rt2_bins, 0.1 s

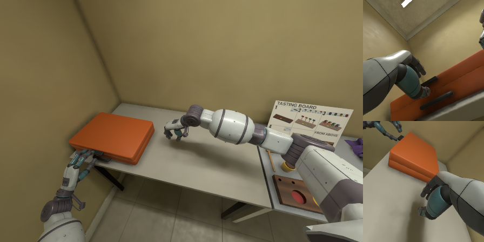R 611 1 909, 1 0 -100, 54 84 0, 34, tips 21 30 153, 30 85 155, 6 85 154. L 526 468 895, 93 -29 -22, -21 7 -97, 44, tips 21 -26 153, 30 -90 155, 6 -90 154. Base. Head -5 45. Camera 143 -7 1524, 70 -6 -71, -9 -100 0

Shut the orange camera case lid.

0 128 128 128 128 128 128 181 128 128 128 128 128 128 128 128 128 123 129 131 128 128 128 160 128 128 128 128 128 128 128 128 128 128 128 128 128 128
